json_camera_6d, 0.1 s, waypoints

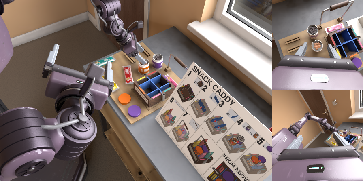R -120 -69 547, -7 -67 74, 90 27 33, 110. L 28 -159 1110, 57 46 68, 11 78 -62, 70. Base. Camera 894, 0 -62 -79
{"right": {"position": [-0.120, -0.069, 0.547], "rotation": [0.425, -0.691, -0.584, 0.902, 0.274, 0.333], "gripper": 0.110}, "left": {"position": [0.028, -0.159, 1.110], "rotation": [0.814, -0.429, -0.391, 0.115, 0.779, -0.616], "gripper": 0.070}, "base": [0.000, 0.000, 0.000]}

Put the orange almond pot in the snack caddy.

{"right": {"position": [-0.121, -0.070, 0.547], "rotation": [0.424, -0.691, -0.585, 0.903, 0.273, 0.332], "gripper": 0.110}, "left": {"position": [0.035, -0.153, 1.119], "rotation": [0.814, -0.430, -0.390, 0.118, 0.780, -0.614], "gripper": 0.070}, "base": [0.000, 0.000, 0.000]}
